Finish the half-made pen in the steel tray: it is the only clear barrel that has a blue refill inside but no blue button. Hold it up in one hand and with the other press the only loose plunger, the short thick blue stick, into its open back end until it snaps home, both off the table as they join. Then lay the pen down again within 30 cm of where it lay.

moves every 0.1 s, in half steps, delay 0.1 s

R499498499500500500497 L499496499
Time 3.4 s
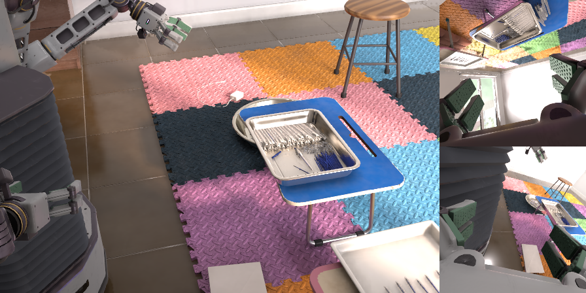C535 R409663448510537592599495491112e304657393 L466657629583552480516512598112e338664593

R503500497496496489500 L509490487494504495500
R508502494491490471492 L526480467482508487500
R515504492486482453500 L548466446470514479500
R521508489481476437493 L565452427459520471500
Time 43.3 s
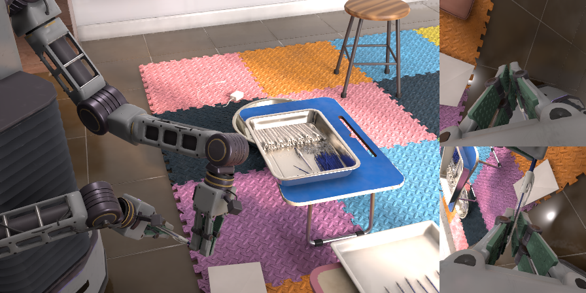C535 R456714475540576552453565441008e340664408 L481714460473590466445456429004e417667540

L486496509
L486498509
L486498509
L488496508
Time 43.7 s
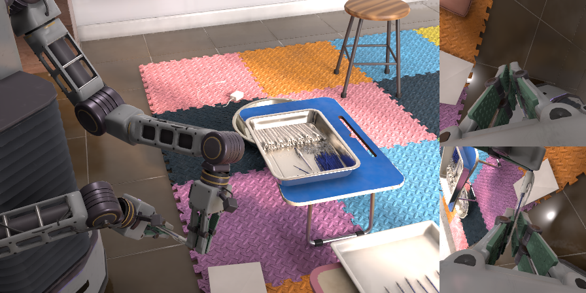C535 R456714475540576552453565441008e340664408 L479714462473590466445456429004e415669542

L486498509
L484498509
L484498509
L482500508
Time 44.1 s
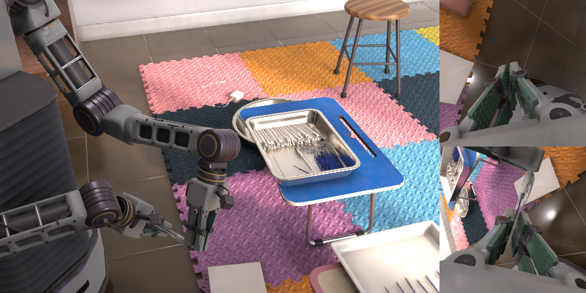C535 R455714476539576552453565440008e340664408 L478713464474590465444456429004e413671544

L483500507
L486500506
R511496488500504497500
hold
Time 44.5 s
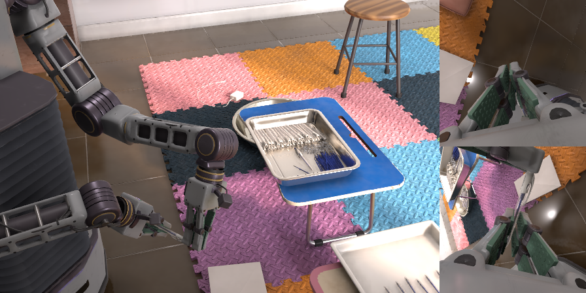C535 R455714477539576553453565441008e340664408 L477713464475590465444456429004e412671545

hold
L493500502
L497500497
L502500494
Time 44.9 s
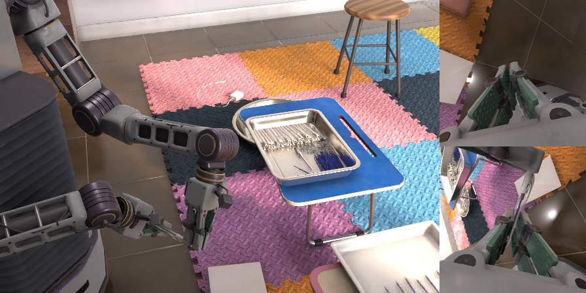C535 R455714476539575553453566441008e339664408 L477713464474590465444456429004e412671545

L507498493
L508498494
L508498494500500500500
L504498496
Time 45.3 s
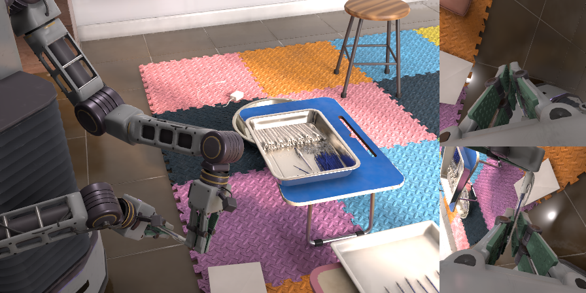C535 R456714475540575552453566441008e340664408 L479714462472590466445456429004e414669543

L503496497
hold
hold
L497498503
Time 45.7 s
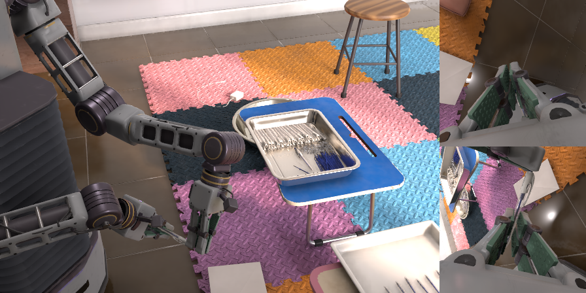C535 R456714475540575552453566441008e340664408 L479714462472590466445456429004e415669542

L493498507
L491498508
L488498508
L486498509
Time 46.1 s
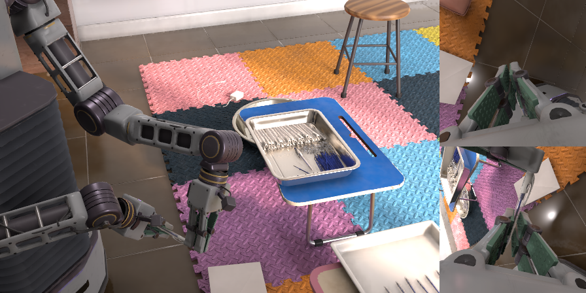C535 R456714476540575552453566441008e340664408 L478714463473590465445456429004e414670543

L485498511
L485500508
L485500508
hold
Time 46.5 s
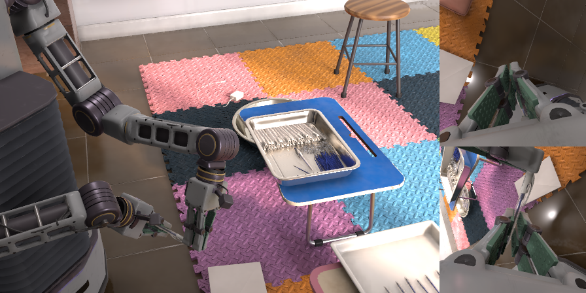C535 R455714477539575553453566441008e339664408 L477713464474590465445456429004e412671545

hold
hold
L492500501
L498500496
L502498494
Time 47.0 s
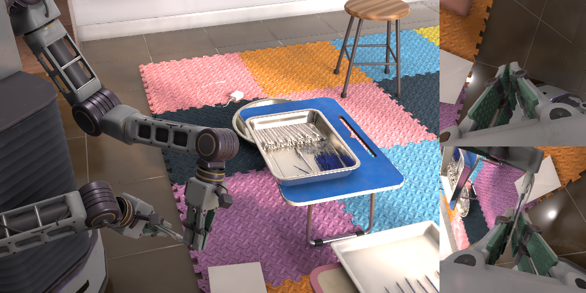C535 R455714477539575553453566441008e339664408 L477713464474590464445456429004e412671545

L505498494
L504498496
L504498496
L503498497
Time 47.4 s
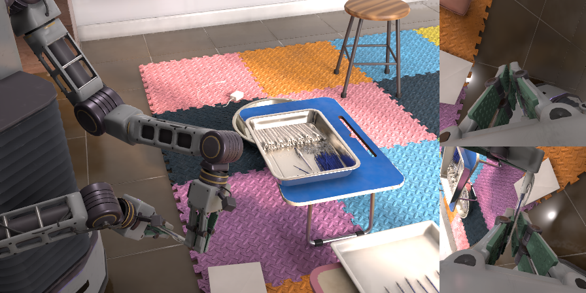C535 R456714475540575552453566441008e340664408 L479714463472590465445456429004e414669543

L503498497
hold
hold
hold
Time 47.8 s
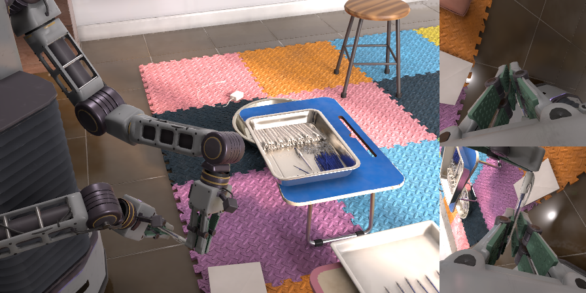C535 R456714475540575552453566441008e340664408 L479714462472590466445456429004e415669542

L500496500500500500518
hold
hold
hold
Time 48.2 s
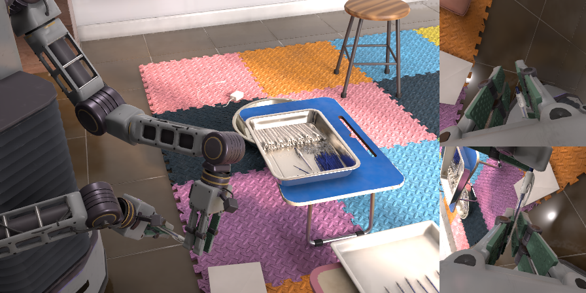C535 R456714475541575552453566441008e340664408 L479714462472590466445456429024e415669542

L496496504495496493500
L489496509489492485500
L485496514486488480500
L484492512483486477500
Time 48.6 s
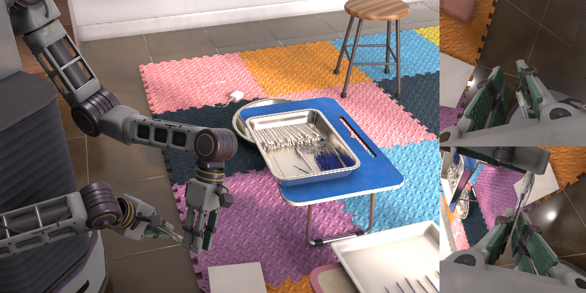C535 R456714475541575552453566441008e340664408 L478713463480589460445456429024e411672545

L485492514482486478497
L484494515483486480497
L484494515485486478500
L484494512483486477500
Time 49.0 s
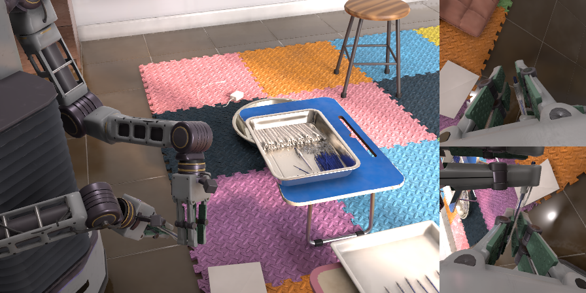C535 R456714475541575552453566441008e340664408 L475712466499585448445456429021e397678554

L487494512483488480500
L489494509486492485500
L493496507492494491500
hold
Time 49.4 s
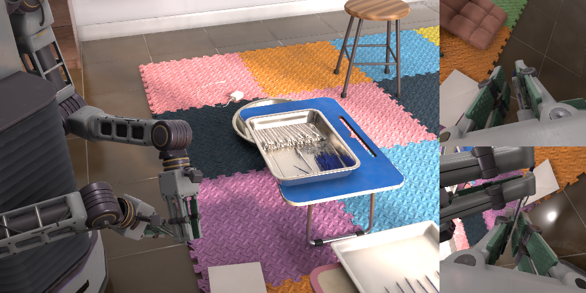C535 R456714475541575552453566441008e340664408 L472712469514578440445456429021e384681561

hold
hold
L499496499500500500492
hold
hold
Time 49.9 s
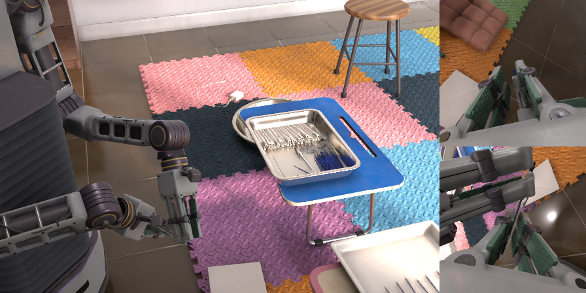C535 R456714475541575552453566441008e340664408 L472712469516578439445456429020e383681562

L499498501
L499498501500500500487
hold
hold
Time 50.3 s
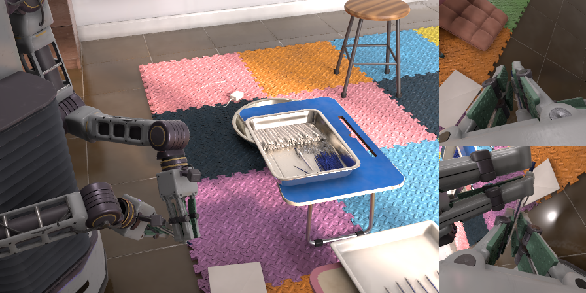C535 R456714475540575552453566441008e340664408 L472712469515578439445455429010e382681562

hold
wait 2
R500496497499502499518
hold
hold
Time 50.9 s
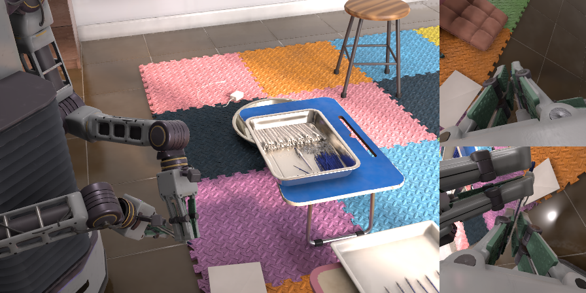C535 R456714475540575552453566441009e340664408 L472712469515578439445455429009e382681562

hold
hold
hold
R496490496
R488476487
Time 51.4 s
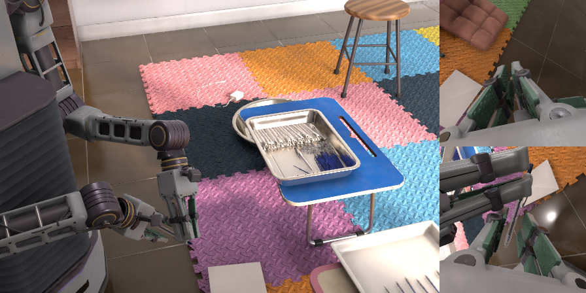C535 R456714475541575552453566441027e339664408 L472712469515578439445456429009e382681562

R479462473500500500504
R471452464
R468446458500500500507 L505496510501496501500
R466448454 L514498529506488505500
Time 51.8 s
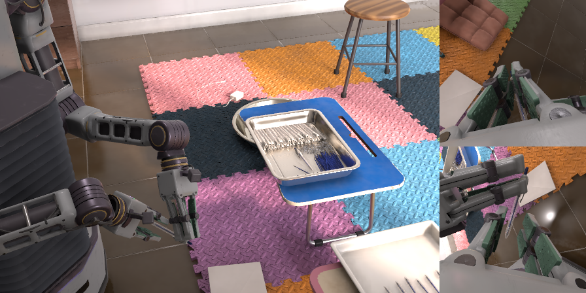C535 R452707470541576551453566441031e336662403 L472712469515578439445456429009e382681562

R464450450501498501503 L530500559511476512500e507500495
R464452447 L549500589515462519500e514498494
R469456451 L559500606520452523500
R472462456500500500500 L562502614521448521500
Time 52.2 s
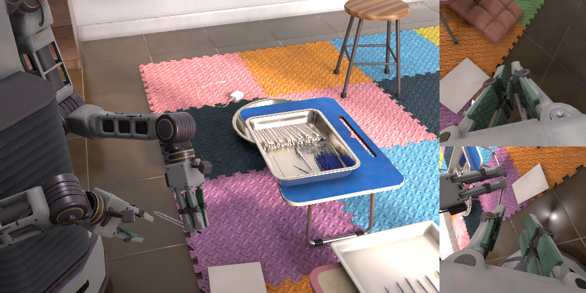C535 R444695458541575552453566441037e326657392 L481712484519585450467458415009e385681562

R477470469500500500503 L562504614521446519500
R482476476 L564504615521444516500
R489484485 L564504615521444513500
R495492493 L562506617520444510500
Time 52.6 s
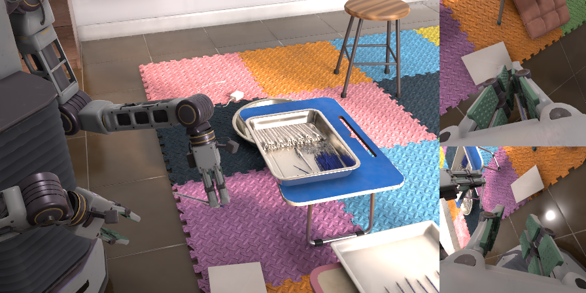C535 R440690452541575552453566441040e322655388 L492714505522593469504468405009e389680562

L562506614519444506500
L562506617519442503500
L564506615518442500500
L562508617520442499500
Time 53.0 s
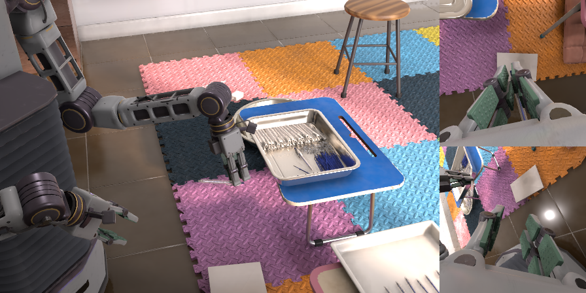C535 R439689451540575552453566441040e322654388 L508716533525597495549483414009e399678562

L561508615518442495500
L562508614518442492500
L564508615519444488500
L561510613519444485500
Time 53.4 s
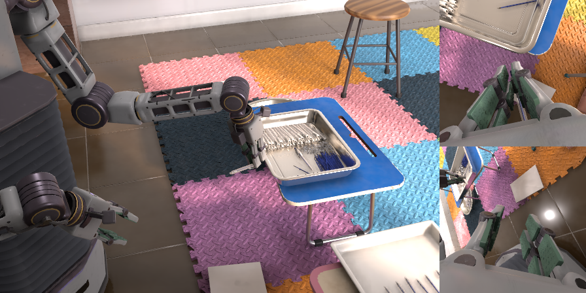C535 R439689451540576552453566441040e322654388 L520718555525596516577490437009e407675562

L561510613519446482500
L561512613517446481500
L554518602516452479500
L541528577513466482500
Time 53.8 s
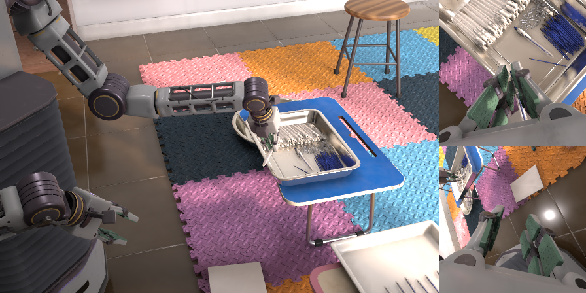C535 R439689451540576552453566441040e322654388 L535722582524588541596485476009e422666563

L533534562512472484500
L525540547509478487500
L514548526504488493500
L505548510501496496500
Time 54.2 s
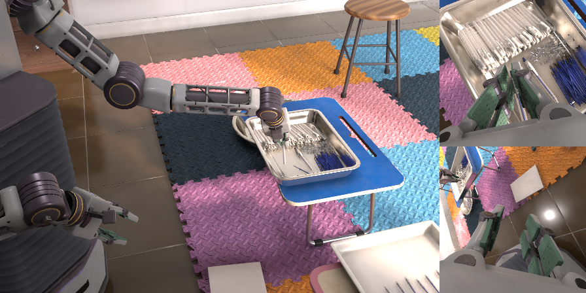C535 R439689451540576552453566441040e322654388 L542731594523582552597477494009e431659564

L501536501
L501520499
L499506499
hold
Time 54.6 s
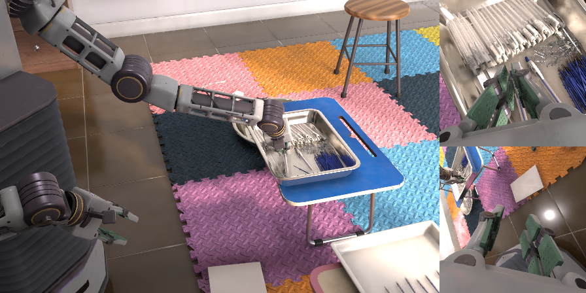C535 R439689451540576552453566441040e322654388 L542739595523582552597476494009e434657564

hold
hold
L499496499
L499498499
L497500500
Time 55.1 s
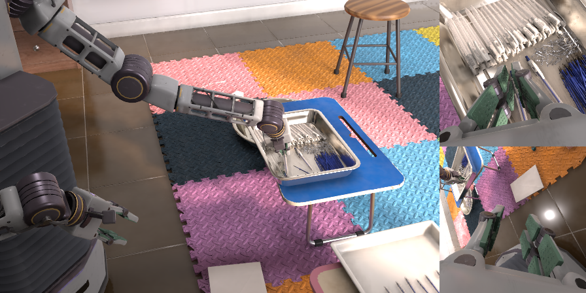C535 R439689451540576552453566441040e322654388 L542739595524582552597476494009e434656564

L497500500
L499500499
L499500499
L497500500
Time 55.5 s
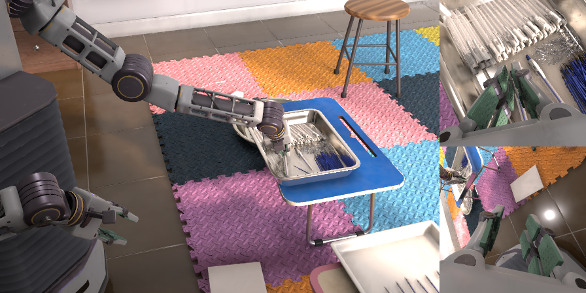C535 R439689451540576552453566441040e322654388 L542740595524582552597476494009e435656564

L497500500
L499500501
L499500501
L497502500
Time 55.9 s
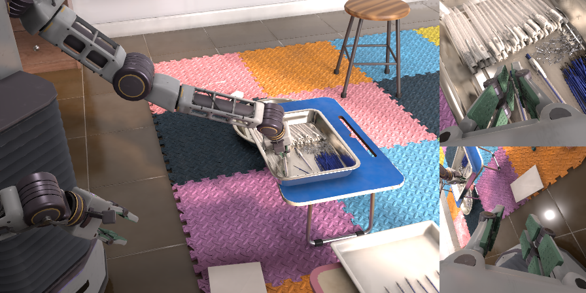C535 R439689451540575552453566441040e322654388 L542741595524582552597476494009e436655564

L497494500
hold
hold
hold
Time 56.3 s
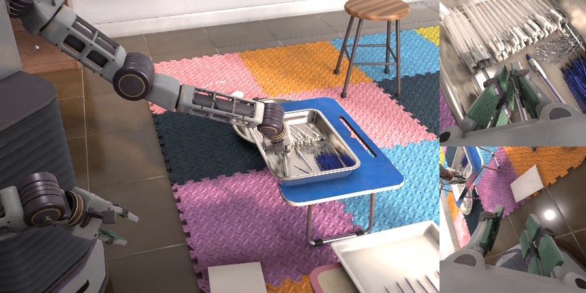C535 R439689451540576552453566441040e322654388 L542741595524582552597476494009e435655564

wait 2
L497496500500500500510
L497496500500500500509
L496496499
L496498499
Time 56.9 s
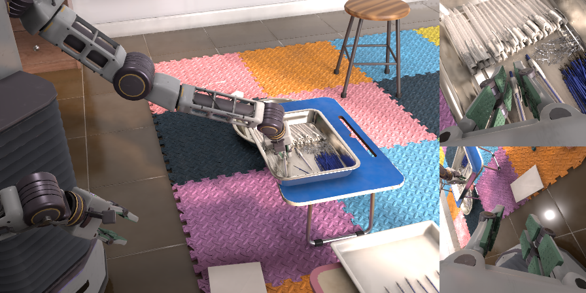C535 R439689451540575552453566441040e322654388 L542741595524582552597476494018e436655564

L497494500
L497484500
L496468499
L496450499
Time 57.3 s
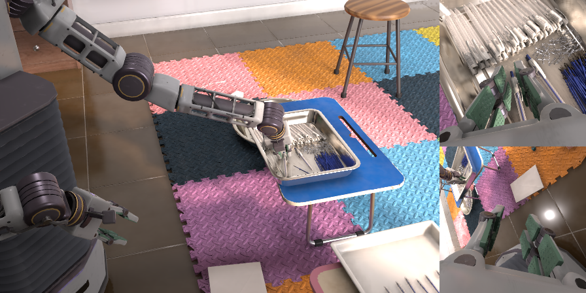C535 R439689451540576552453566441040e322654388 L542740595524582552597476494018e435656564

L493436499500500500505
L487424499
L481420497500500500510
L474416496
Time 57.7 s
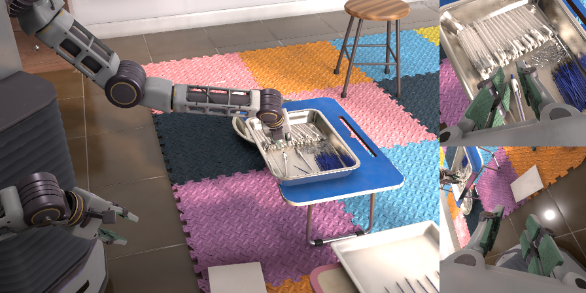C535 R439689451540575552453566441040e322654388 L541728595524582552597476494023e428662565

L466412494503500500507
L463416494
L466428494501498501503
L474442496
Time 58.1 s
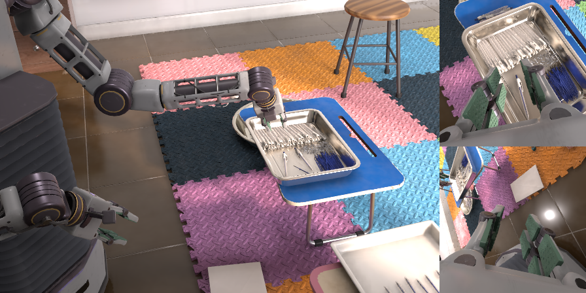C535 R439689451540575552453566441040e322654388 L534710593525582552597475493037e419668565

L480456496
L489472498
hold
hold
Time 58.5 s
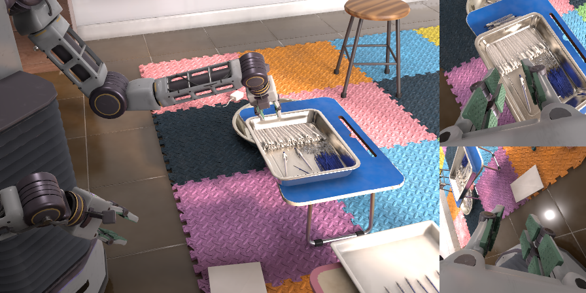C535 R439689451540575552453566441040e322654388 L530701592524582552597476494040e417670565

hold
hold
hold
hold
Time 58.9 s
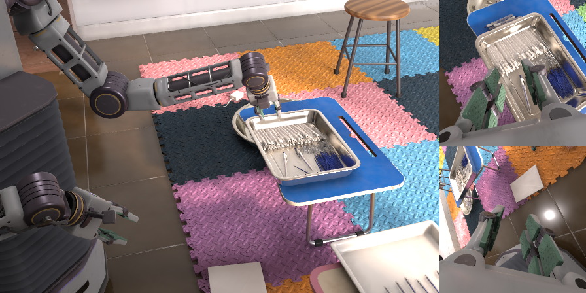C535 R439689451540576552453566441040e322654388 L530701593523582552597476494040e417669565

hold
hold
hold
hold
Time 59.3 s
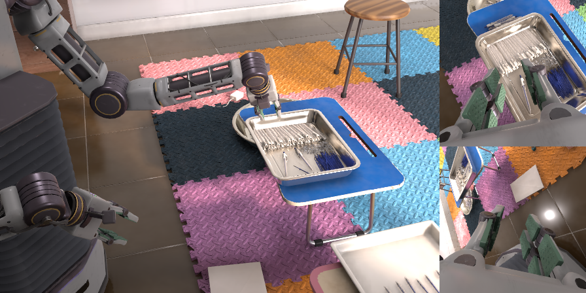C535 R439689451540576552453566441040e322654388 L530701593523582552597476494040e417669565

done
